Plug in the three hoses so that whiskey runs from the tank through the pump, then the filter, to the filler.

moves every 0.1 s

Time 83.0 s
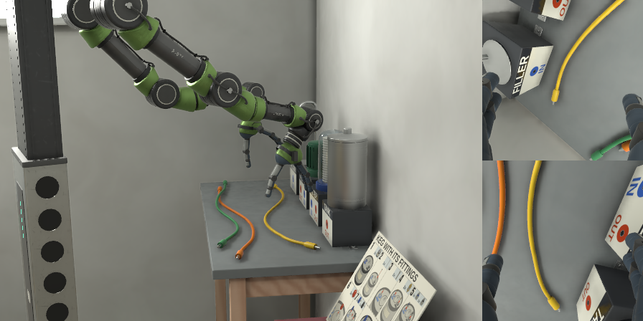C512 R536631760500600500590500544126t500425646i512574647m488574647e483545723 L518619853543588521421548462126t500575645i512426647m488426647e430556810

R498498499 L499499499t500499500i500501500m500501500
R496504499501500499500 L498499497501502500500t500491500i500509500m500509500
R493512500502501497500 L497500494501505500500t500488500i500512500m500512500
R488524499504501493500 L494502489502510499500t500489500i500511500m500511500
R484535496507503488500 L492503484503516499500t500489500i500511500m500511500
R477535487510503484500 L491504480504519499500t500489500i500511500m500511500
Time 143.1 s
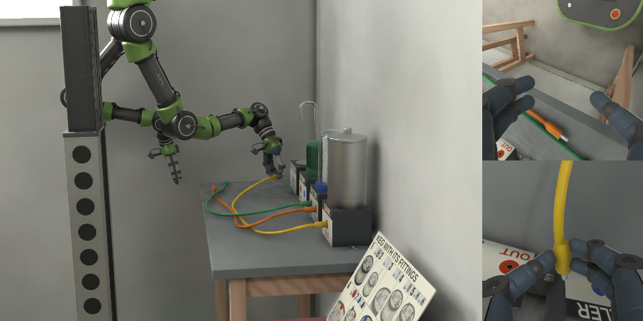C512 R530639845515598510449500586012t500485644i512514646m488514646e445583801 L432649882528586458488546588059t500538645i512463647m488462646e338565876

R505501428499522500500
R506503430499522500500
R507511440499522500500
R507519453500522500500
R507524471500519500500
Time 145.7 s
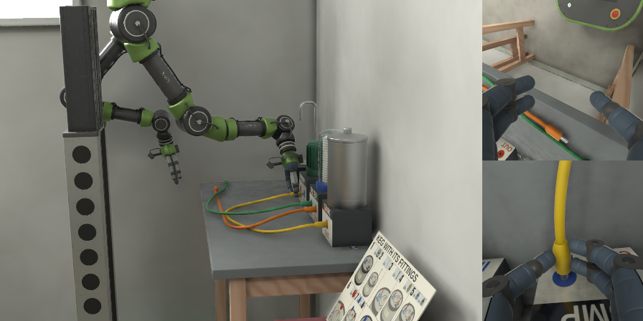C512 R545648818515599502490499599011t500485644i512514646m488513645e458578798 L432649881528586458488546588059t500538645i512463647m488462646e338565876

R506499500i500476488
R510499501
R513499501
R515499501
R514499501
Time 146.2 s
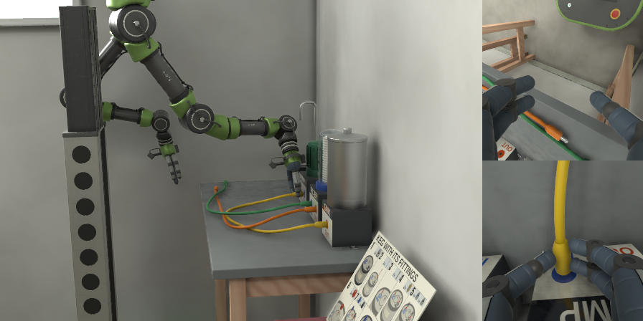C512 R547648818514599502490499599011t500485644i512514646m488513645e461576799 L432649881528586458488546588059t500538645i512463647m488462646e338565876

R515499501
Rt500527485i500477489m500479491
hold
R510500501500500499500
R507500501
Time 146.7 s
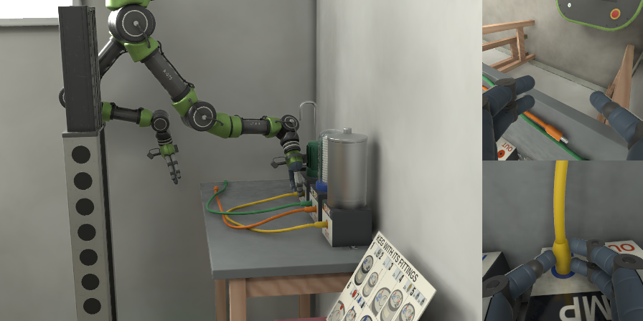C512 R548648818514599502490499599011t500486644i512514646m488513645e463575799 L431649881528586458488546588059t500538645i512463647m488462646e338565876

R503500500
R500500500
R498500500
R498500500
hold
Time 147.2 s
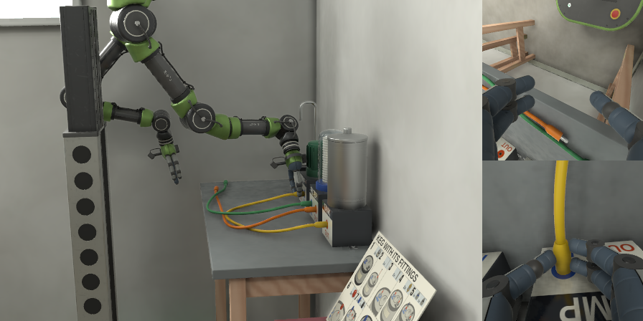C512 R548648818515599502490499599011t500486644i512514646m488513645e461576799 L432649881528586458488546588059t500538645i512463647m488462646e338565876

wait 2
Rt500521489i500482492m500484493
R500499500t500507497i500494498m500494498
Rt500499500i500501500m500501500
Rt500498500i500502500m500502500
Rt500497500i500503500m500503500
R499498500t500497500i500504500m500504500
R496491499t500493500i500508500m500507500
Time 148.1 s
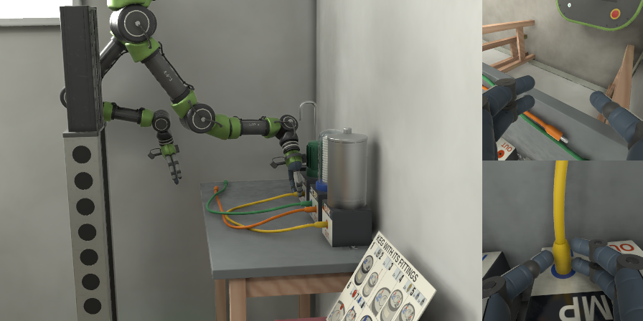C512 R548648818515599502490499599018t500482644i512517646m488517646e461576799 L432649881528586458488546588059t500538645i512463647m488462646e338565876

R491484501500499500500t500494501i500506500m500506501
R482479511500494500500t500496501
R472479524500488500500
R465481537500482500500m500501500
R460485546500478500500m500501500
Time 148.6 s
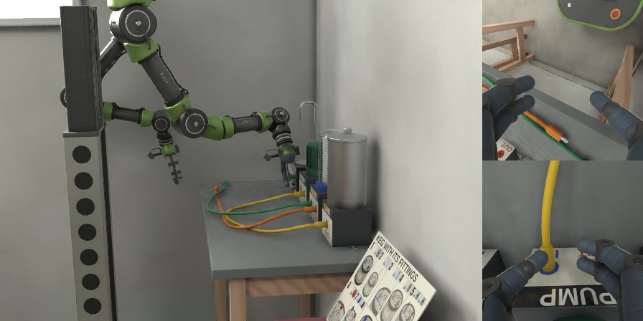C512 R541641824515599504479499598030t500476645i512523646m488522647e453581798 L432649881528586458488546588059t500538645i512463647m488462646e338564876

R458489551500476500500
R458492553500475500500
R458493555501475500500
R458495556501474500500
R457497557501474500500
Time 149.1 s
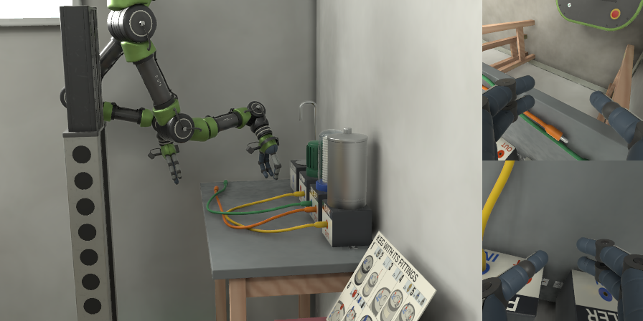C512 R525637843513599508451500587030t500476645i512523646m488523647e441585800 L432649882528586458488546588059t500538645i512463647m488462646e338565876

R457499557501474500500
R457500558501475500500
R457501558501475500500
R458501559501475500500
R457501559501474500500
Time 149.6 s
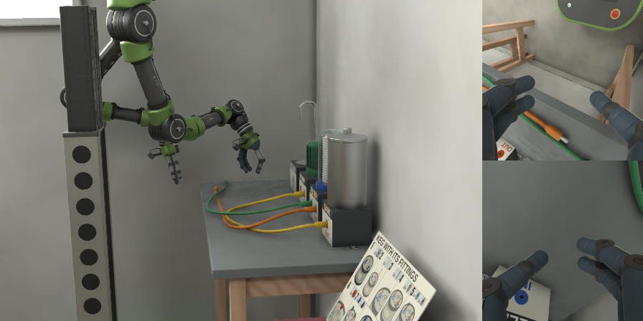C512 R506638869509599513421500561030t500476645i512523646m488523647e434586804 L432649882528586458488546588059t500538645i512463647m488462646e338565876

R458501559501474500500
R457501559501474500500
R457502559501475500500
R458502558501475500500
R463506551501475500500
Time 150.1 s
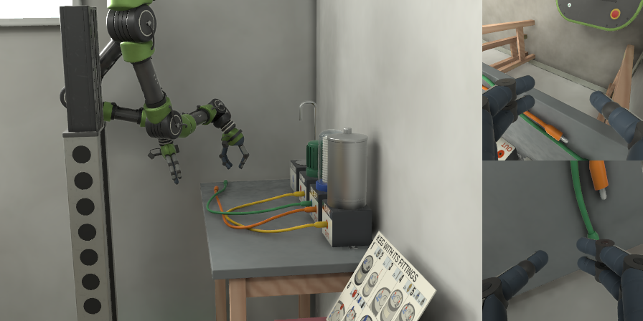C512 R490638891505599516406500533030t500476645i512523646m488523647e431583812 L432649882528586458488546588059t500538645i512463647m488462646e338565876

R469511542501476500500
R479516528501480500500
R488518515501485500500
R496513505501491500500
hold
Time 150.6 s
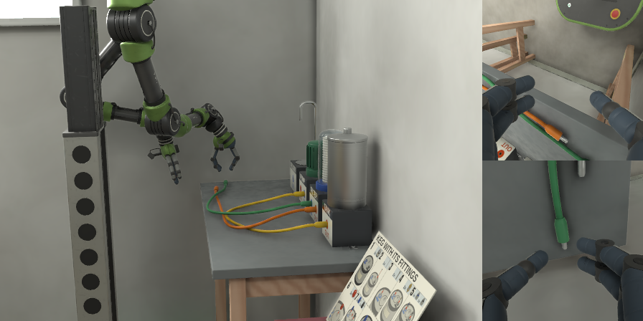C512 R480644905500599517400500504030t500476645i512523646m488523647e430582816 L432649882528586458488546588059t500538645i512463647m488462646e338565876

hold
hold
R499500499
hold
R500505499500499500500
R500513498500498500500
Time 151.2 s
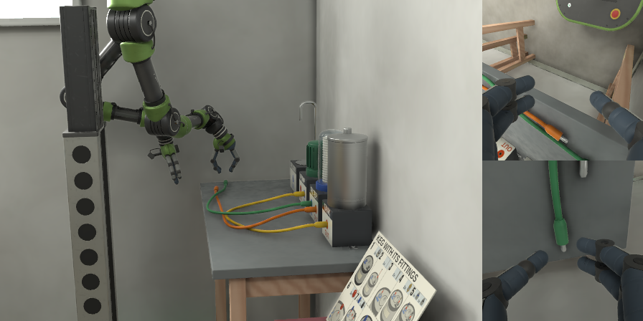C512 R480646905500599517400499502030t500476645i512523646m488523647e429582816 L432649882528586458488546588059t500538645i512463647m488462646e338565876

R501523497500497500500
R500531496
R500532496501498500500
R500527497
R500518498
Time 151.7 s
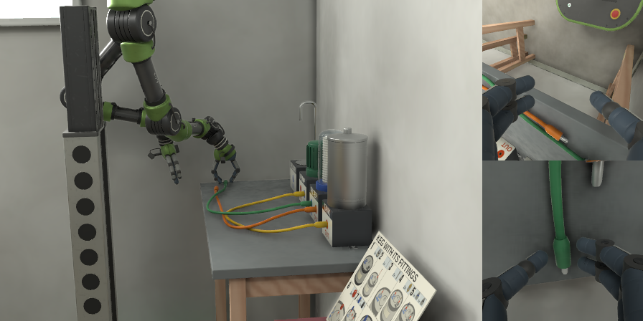C512 R480656904499598517400499499030t500476645i512523646m488523647e430582816 L432649882528586458488546588059t500538645i512463647m488462646e338565876

hold
hold
R499501499
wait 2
Rt500505500i500496501m500495500
hold
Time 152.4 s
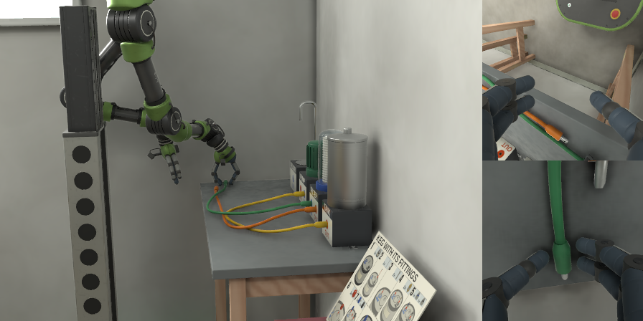C512 R480658904499598518400499499027t500478645i512522646m488521647e430581817 L432649882528586458488546588059t500538645i512463647m488462646e338565876

Rm500495500
Rt500505500i500495500m500495500
Rt500505500i500494500m500495500
Rm500495500
Rt500499500i500495500m500498500
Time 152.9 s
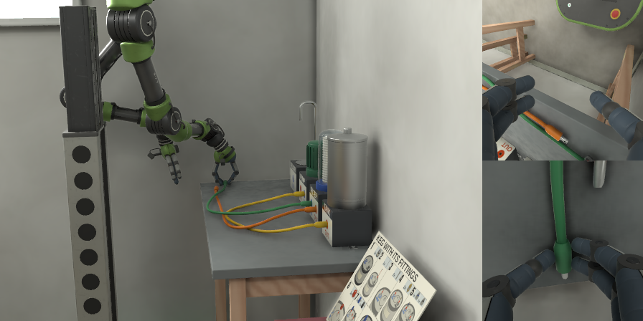C512 R480658904499598518400499499016t500484646i512518647m488516647e430581817 L432649882528586458488546588059t500538645i512463647m488462646e338565876

Rt500499500i500494500m500500499
hold
Ri500494500
Rt500506498i500495498m500495499
Rt500518492i500487494m500486495
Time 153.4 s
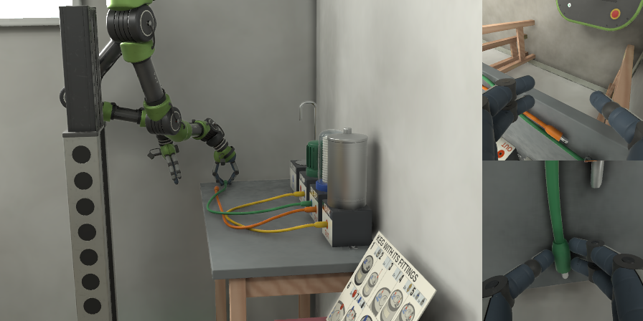C512 R480658904499598518400499499014t500483645i512514647m488515646e430581817 L432649882528586458488546588059t500538645i512463647m488462646e338565876

Rt500528485i500479490m500479491
Rt500529484i500476489m500477490
R501496498t500527485m500477489
R501488498500501499500t500526486i500476488
R507481496500505499500t500524488i500477489m500479490
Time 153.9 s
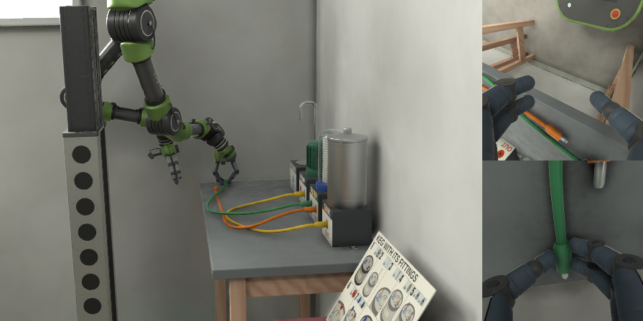C512 R480656904499598518400500499011t500486644i512515646m488514646e430582816 L432649882528586458488546588059t500538645i512463647m488462646e338565876

R516478492500511499500t500518492i500482492m500484493
R525479488500518500500
R531481485500522500500
R534483484500524500500t500518492
R535484483500525500500
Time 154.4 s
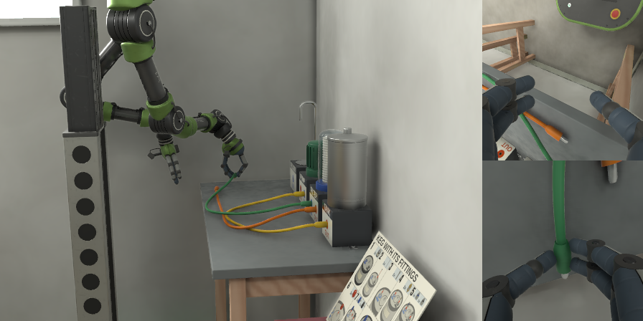C512 R491649899504598517403500525012t500486644i512515647m488514646e433581817 L432649882528586458488546588059t500538645i512463647m488462646e338565876

R535484483500526500500
R535485482500526500500
R535485482500525500500
R535485479500525500500
R534486475499525500500
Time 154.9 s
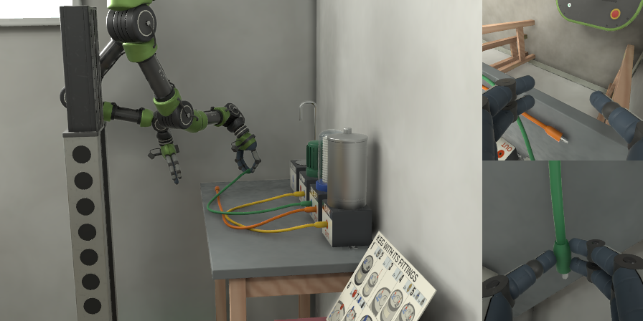C512 R504643893509598515416499555012t500486644i512515647m488514646e440577821 L432649882528586458488546588059t500538645i512463647m488462646e338565876

R533487470499526500500
R533488463499526500500
R532490455500526500500
R529492447500524499500
R525496438500522499500
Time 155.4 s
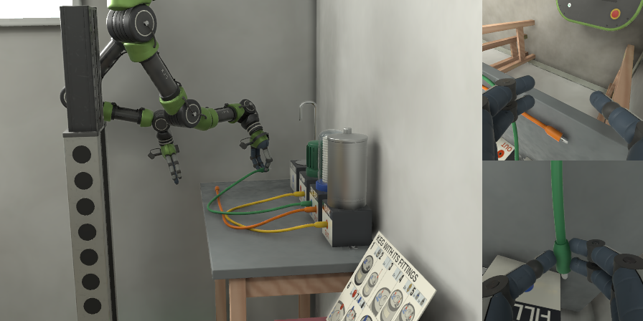C512 R518639878514598511441499581012t500486644i512515647m488514646e447575819 L432649882528586458488546588059t500538645i512463647m488462646e338565876

R521498433500520500500
R519500430500519500500
R517500429500519500500
R516501429499518500500t500517493m500483493
R516506433499519500500
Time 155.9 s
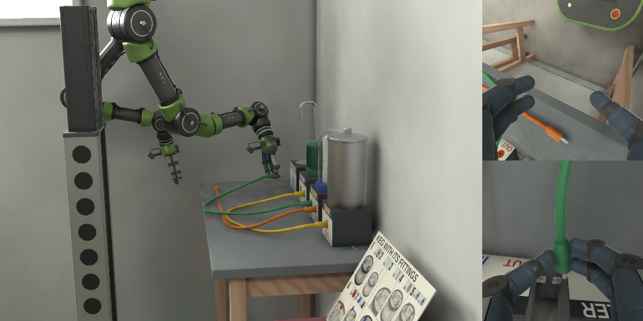C512 R528639848516598506467499594012t500485644i512515646m488514646e447581806 L432649881528586458488546588059t500538645i512463647m488462646e338565876

R516514441499520500500
R515521456500519500500
R511525474500516500500
R507521488500511500500
R503513496
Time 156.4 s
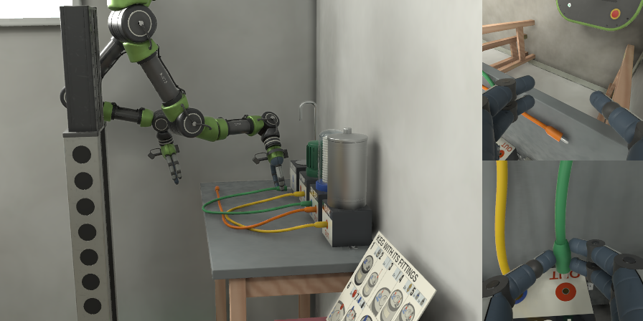C512 R533647834517598503489499599012t500485644i512514646m488513646e451581802 L432649881528586458488546588059t500538645i512463647m488462646e338565876

R501505499499503499500
hold
hold
R499499499500500500500
R500499499
R507499500501499499500
